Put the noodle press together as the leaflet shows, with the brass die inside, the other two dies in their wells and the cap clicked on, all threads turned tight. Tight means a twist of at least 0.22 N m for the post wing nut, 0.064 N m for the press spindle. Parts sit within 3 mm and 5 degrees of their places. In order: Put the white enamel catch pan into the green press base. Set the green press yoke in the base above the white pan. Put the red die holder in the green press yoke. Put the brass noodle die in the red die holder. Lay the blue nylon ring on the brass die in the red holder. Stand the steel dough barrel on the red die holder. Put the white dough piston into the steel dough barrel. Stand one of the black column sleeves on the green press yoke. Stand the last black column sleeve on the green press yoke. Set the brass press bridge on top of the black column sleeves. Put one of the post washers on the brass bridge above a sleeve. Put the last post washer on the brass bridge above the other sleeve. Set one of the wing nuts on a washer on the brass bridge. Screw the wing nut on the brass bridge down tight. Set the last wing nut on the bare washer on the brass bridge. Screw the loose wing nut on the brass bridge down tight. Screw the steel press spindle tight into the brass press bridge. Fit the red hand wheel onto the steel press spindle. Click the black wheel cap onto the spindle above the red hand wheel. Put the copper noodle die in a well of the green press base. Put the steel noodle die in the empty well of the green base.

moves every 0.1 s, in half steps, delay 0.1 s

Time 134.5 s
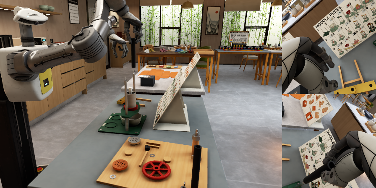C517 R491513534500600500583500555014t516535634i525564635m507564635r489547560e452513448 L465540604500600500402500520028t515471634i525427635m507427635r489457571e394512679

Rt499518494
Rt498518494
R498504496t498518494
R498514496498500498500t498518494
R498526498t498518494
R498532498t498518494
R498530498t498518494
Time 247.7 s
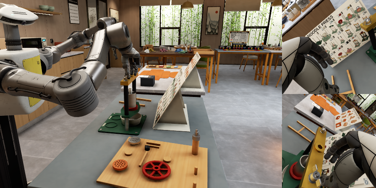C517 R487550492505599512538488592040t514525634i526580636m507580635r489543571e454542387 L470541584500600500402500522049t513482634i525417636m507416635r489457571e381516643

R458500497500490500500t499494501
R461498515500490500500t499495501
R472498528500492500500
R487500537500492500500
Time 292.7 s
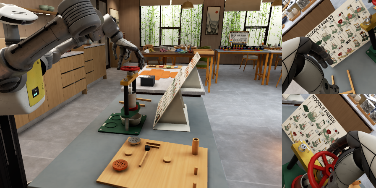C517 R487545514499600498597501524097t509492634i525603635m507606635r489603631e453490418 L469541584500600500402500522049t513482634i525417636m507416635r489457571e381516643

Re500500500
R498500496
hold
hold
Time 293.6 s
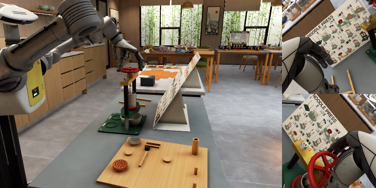C517 R487547514500600498597500524100t509490633i525605635m506607635r489604631e453490418 L469541584500600500402500522049t513482634i525417636m507416635r489457571e381516643

Rt500499499i500501500m500501500
Rt499496498i500503500m500503500r500503500
Rt499492495i500504501m500508499r500508500
Rt499493496i500510497m500508498r500511498
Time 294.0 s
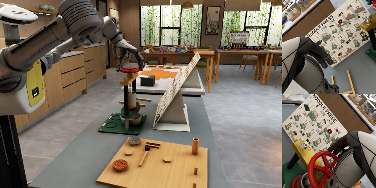C517 R487547514500600498597500524104t508486631i525609635m506611635r489608631e453490418 L469541584500600500402500522049t513482634i525417636m507416635r489457571e381516643

Rt500497498r500509498
R498496498t500501501
R498484496t500502502i500505498
R499470492t500503501
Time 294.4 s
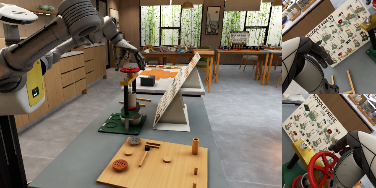C517 R487545514500600498597500524104t508484630i525613635m507617633r489617630e453489418 L470541584500600500402500522049t513482634i525417636m507416635r489457571e381516643

R506468476500504500500t500502501
R511474455500506500500i500504498
R515484433502510500500
R515494421502514500500
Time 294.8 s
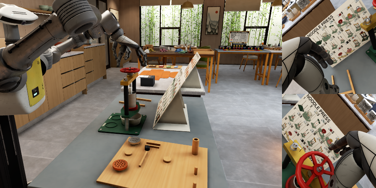C517 R490540503500600499598500519104t508486631i525613635m507617633r489617630e450488411 L469541584500600500402500522049t513482634i525417636m507416635r489457571e381516643

R509498427500512500500i500503498e482502449
R500498444e483500461
R498498470
hold
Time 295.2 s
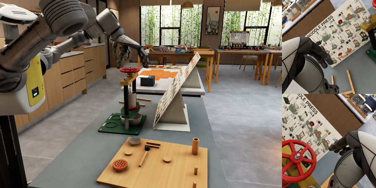C517 R491540493500600499599500515104t508486631i524612635m506617633r489617630e446488401 L469541584500600500402500522049t513482634i525417636m507416635r489457571e381516643

hold
R498498498
Ri501506497
Ri501505498r500499500
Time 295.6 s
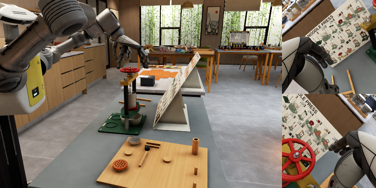C517 R491540493500600499599500515104t508486631i525612635m506617633r489617630e446488401 L470541584500600500402500522049t513482634i525417636m507416635r489457571e381516643

Rt500501501i501503499m500499501r499479501
Rt500503502i501501500m500497502r498445487
Rt500504502i501500500r500432455
Ri500499500m500497501r502455446
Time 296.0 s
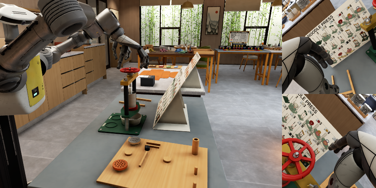C517 R491540493500600499599500515104t509488632i526613635m506614635r487559613e446488401 L469541584500600500402500522049t513482634i525417636m507416635r489457571e381516643

Rr502484463
hold
Rr500500494
R497500492t501504501i500496501m500497501r500501495
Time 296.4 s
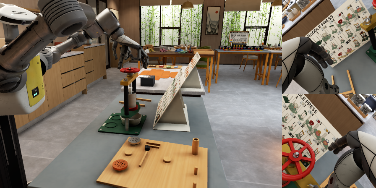C517 R491540493500600499599500515104t509490633i525612635m506613635r489543575e446488401 L469541584500600500402500522049t513482634i525417636m507416635r489457571e381516643

R498512468t501507501i500492501m500494501
R498526440t502510500i500489500m500491500r500500499
R498544420500504500500t502510500i500489500m500490500
R502558412500508500500t502510500i500490500m500490500
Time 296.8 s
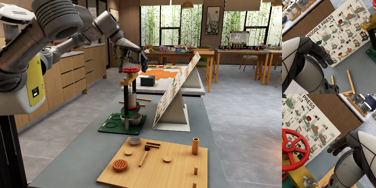C517 R491546483500600499599500514085t510501634i525600635m506603635r489544572e443493391 L469541584500600500402500522049t513482634i525417636m507416635r489457571e381516643

R508568413500514500500t502510500i500490500m500490500e480538439
R512574417500520500500t502510500i500490500m500489500e485538451
R519576423500524500500t502511500i500490500m500489500e491542461
R527578426500526500500t502511500i500490500m500489500e496544468
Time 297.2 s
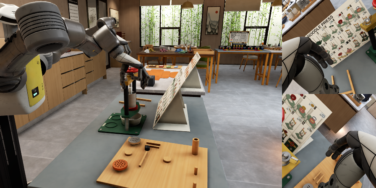C517 R494562465500600499600500500059t513514634i525587635m506589636r489544572e440501380 L469541584500600500402500522049t513482634i525417636m507416635r489457571e381516643

R531582430500528500500t501509500i500495500m500489500e500544474
R531582434502528500500t500502500i500495500m500495500
R530584436500528500500t500502500m500496500
R528586436500528498500t500502500m500498499
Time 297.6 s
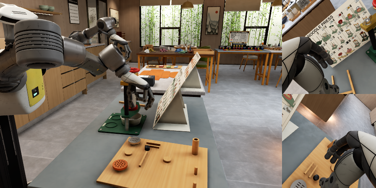C517 R501580450499600500598501479043t514521634i525579635m506580636r489544572e440511375 L469541584500600500402500522049t513482634i525417636m507416635r489457571e381516643

R524590444500526498500t501513498i500494499m500493498r500500497
R519594453500522498500t500501500i500499500m501500500r500500499e512550495
R512582469500516498500i500501500r500500501e514542503
R505566484500510498500m500503501e515534507
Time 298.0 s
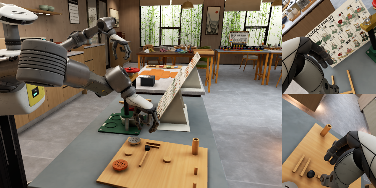C517 R506601440500600500593500463038t514524634i525578635m507578635r489544571e441521373 L470541584500600500402500522049t513482634i525417636m507416635r489457571e381516643

R500536494r500500501e511522507
R498510500
R498498500500500500500
hold
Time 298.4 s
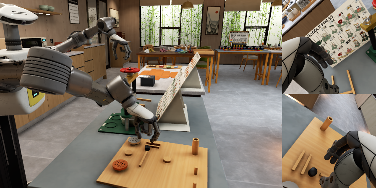C517 R506604440500600500592500462040t514523634i525578635m507578635r489544572e443524374 L469541584500600500402500522049t513482634i525417636m507416635r489457571e381516643

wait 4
R498498500
hold
hold
hold
R501520508
R503540516
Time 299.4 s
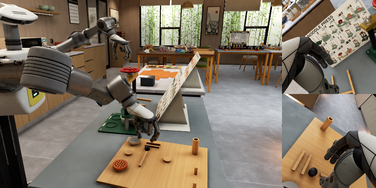C517 R506606440500600500592500462040t514523634i525578635m507578635r489544572e443525375 L469541584500600500402500522049t513482634i525417636m507416635r489457571e381516643

R505548514
R503544508
R498534502
R496522500
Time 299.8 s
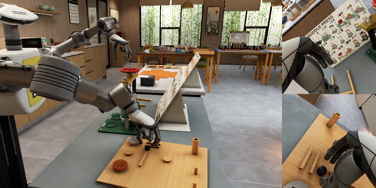C517 R507615443500600500592500462040t514523634i525578635m507578635r489544572e446531377 L470541584500600500402500522049t513482634i525417636m507416635r489457571e381516643

R498508500
hold
hold
Rt501503500i500497500m500496500
Rt501505500i500495500m500495500
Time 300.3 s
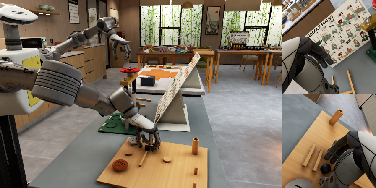C517 R507617443500600500592500462040t514523634i525578635m507578635r489544572e447532377 L469541584500600500402500522049t513482634i525417636m507416635r489457571e381516643

Rm500495500
Rt501504500i500495500m500495500
Rt500503500i500495500m500495500
Rt500503500i500495500m500495500
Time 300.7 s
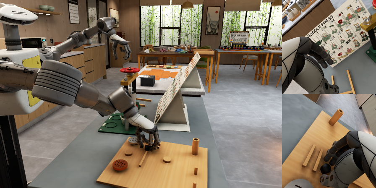C517 R507617443500600500592500462028t515528634i525572635m507572635r489544572e447532377 L469541584500600500402500522049t513482634i525417636m507416635r489457571e381516643

Rt501503500i500495500m500495500
Rt501504500i500495500m500495500
Ri500495500m500495500
Rt501504500i500495500m500495500
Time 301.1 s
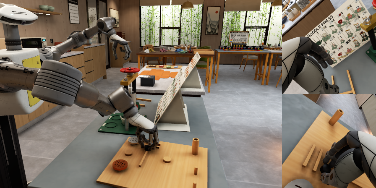C517 R507617443500600500592500462018t515532634i525566636m507565636r489544572e447532377 L469541584500600500402500522049t513482634i525417636m507416635r489457571e381516643

R498500498t500503499i500498499m500498499
Rt501512497i499495498m500495497r500500497
Rt502521493i498492496m500492495
Rt502522492i498490496m499490495r500500497
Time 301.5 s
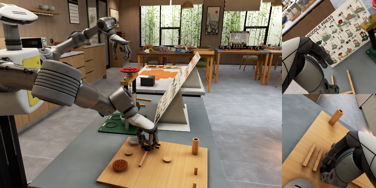C517 R507617443500600500592500462015t516533634i526564635m507564635r489544570e447532377 L469541584500600500402500522049t513482634i525417636m507416635r489457571e381516643

Rt502522492i498489496r500500497
Rt502521493m499490496r500500497
Rt502520493r500500497
Rt501520493r500501497
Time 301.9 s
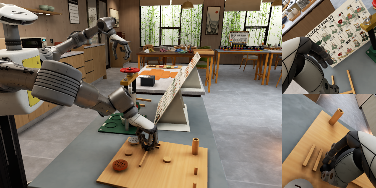C517 R507617443500600500592500462013t516535633i526564635m506563635r489544566e447532377 L469541584500600500402500522049t513482634i525417636m507416635r489457571e381516643

Rt501521493r500501497
R498486500t501521493r500501497
R498462500t501521493r500501497e498474500
R494436500500496500500t501521493e489456493
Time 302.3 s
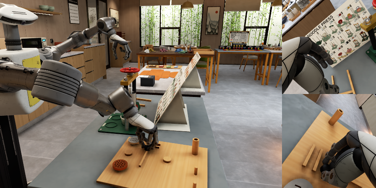C517 R507615443500600500592500462013t516535634i526564635m506563635r489545562e446530377 L470541584500600500402500522049t513482634i525417636m507416635r489457571e381516643

R486412505500486500500t501521493r500501499e479448483
R481400513500480500500t501521493r500501499e475446482
R478396524500474500500t501521493e475444486
R476400534500470500500t501521493e480446495
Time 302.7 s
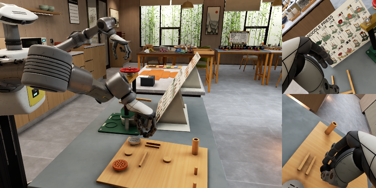C517 R503593446500600500597500475013t516535634i526564635m506563635r489546560e441518373 L469541584500600500402500522049t513482634i525417636m507416635r489457571e381516643

R479402542500466500500t501520493e484450503
R483402547500466502500t501520493e486452503
R486402551500464502500t501521493e491454511
R488406553500466500500t500521493e495454516
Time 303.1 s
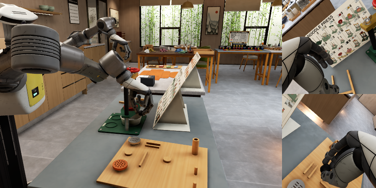C517 R500573456500600500600500501013t516535634i526564635m506563635r489546560e437507374 L469541584500600500402500522049t513482634i525417636m507416635r489457571e381516643

R488408555500466500500t500521493
R488410559500468500500t500520493
R488410561500472500500t500521493
R486414565500478500500t500521493
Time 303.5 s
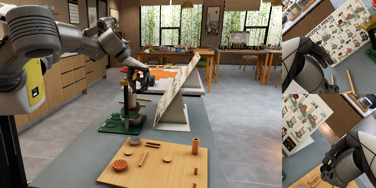C517 R498556467500600499598500522013t516535634i526564635m506563635r489546560e437498379 L469541584500600500402500522049t513482634i525417636m507416635r489457571e381516643

R487418571502484500500t500521493
R483426577502490500500t500520493e518456561
R480434582t500521493
R476446590500500500500t500521493
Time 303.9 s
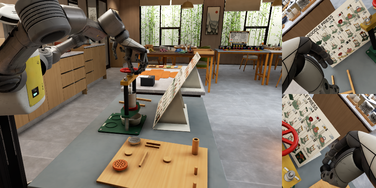C517 R495539483500600500595500532013t516535634i526564635m506563635r489546560e441489391 L470541584500600500402500522049t513482634i525417636m507416635r489457571e381516643

R475464596t500521493
R472482594t500521493
R470500590t499521493e524482581
R475514568t499521493e519490565
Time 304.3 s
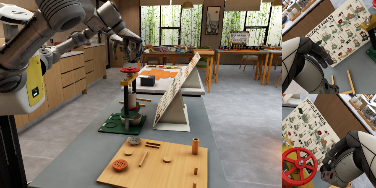C517 R490533504500600499595500532013t516535634i526564635m506563635r489546560e447483409 L470541585500600500402500522049t513482634i525417636m507416635r489457571e381516643

R485522537t499521493
R493520513t499521492
R496510500t499521492
Rt499521493
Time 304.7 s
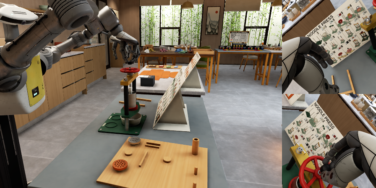C517 R487537512500600500595500532013t516535634i526564635m506563635r489546560e448484414 L469541584500600500402500522049t513482634i525417636m507416635r489457571e382516643

Rt499520493i498488496
Rt499520493
Rt499520493
Rt499520493
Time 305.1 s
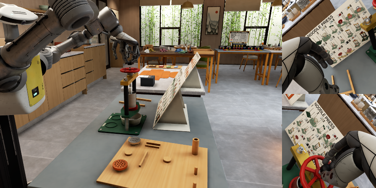C517 R487537512500600500595500532013t516535634i526564635m506563635r489546560e448484414 L469541584500600500402500522049t513482634i525417636m507416635r489457571e381516643

R500500494t499520493m501490496
Rt499520493
Rt498521493
Rt498521493
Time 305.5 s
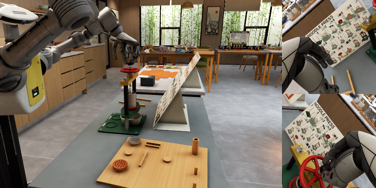C517 R487537511500600500595500532013t516534634i526564635m507564636r489546560e449484413 L469541584500600500402500522049t513482634i525417636m507416635r489457571e381516643

Rt499521493
Rt499521493
R498504498t499521492
R498510498498500500500t499521492i498489496
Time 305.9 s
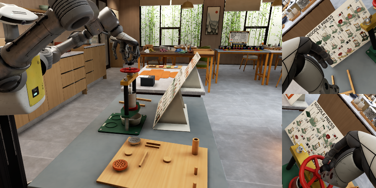C517 R487538511500600500595500532014t516534634i526564635m508563635r489546560e449484414 L469541584500600500402500522049t513482634i525417636m507416635r489457571e381516643

R498510496t499521492
R498506494t499521493
Rt499521493
R496500498t499521493
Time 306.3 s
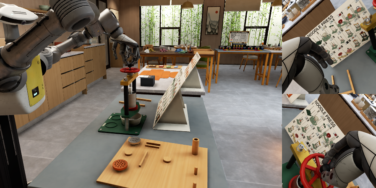C517 R487539511500600499595500532013t516534634i526564635m508563635r489546560e449485414 L469541584500600500402500522049t513482634i525417636m507416635r489457571e381516643

R496500500t499521493
R496500500t499521493
R498502500t499521493m499490495
R500502500t499521493
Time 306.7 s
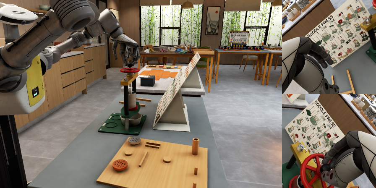C517 R487539511500600499595500532013t516534634i526564635m507563635r489546560e449485414 L469541584500600500402500522049t513482634i525417636m507416635r489457571e381516643

Rt499521492
R500500496t499521493
R498500496t499521493
R496502496t499521493
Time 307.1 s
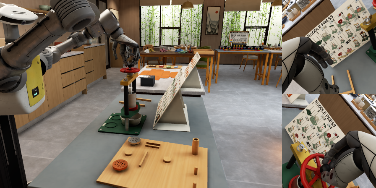C517 R487540511500600499595500532013t516534634i526564635m507563635r489546560e449485414 L469541584500600500402500522049t513482634i525417636m507416635r489457571e381516643

Rt499521493
Rt499521493
Rt499521493
Rt499521493
R498500498t499521493
R498506498t499521493
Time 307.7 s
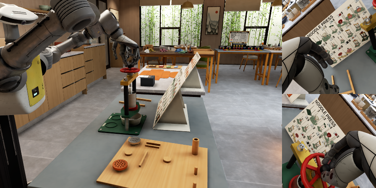C517 R487540511500600499595500532013t516534634i526564635m507563635r489546560e450485414 L469541584500600500402500522049t513482634i525417636m507416635r489457571e381516643

R498510498502500502500t499521493
R498512498t500521493
R498516496502500502500t500521493
Rt500521493
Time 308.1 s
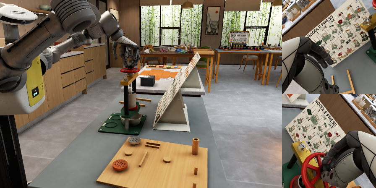C517 R487542511500600500595500532013t516534634i526564635m507563635r489546560e450487413 L469540584500600500402500522049t513482634i525417636m507416635r489457571e381516643

Rt500521493
R496512498t500521493
Rt500521493
R496510498t500521493
R496500498t500521493
R496492498t500521493
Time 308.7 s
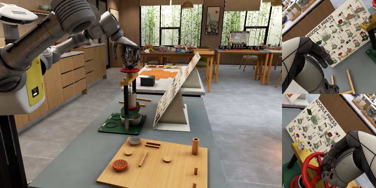C517 R487542511499600500595501532013t516534634i526564635m507564635r489546560e450487413 L470541584500600500402500522049t513482634i525417636m507416635r489457571e381516643

R496492498t500521493
Rt500521493
Rt500521493
Rt500521493
Rt500516495i498492497m499492497
Rt500505499i499497499m500497499
Rt500499500i500501500m501500500
Rm500501500
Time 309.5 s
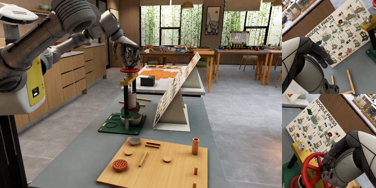C517 R487541511499600500595501532017t516533634i526566636m508565636r489546560e450486413 L470541584500600500402500522049t513482634i525417636m507416635r489457571e381516643

Rt500499500
Ri500500499m500500499
Rt500497500i500502500m500502499
Rt499494500i500508500m500508499r500499503
Rt499493500i499509500m500511499r500499506
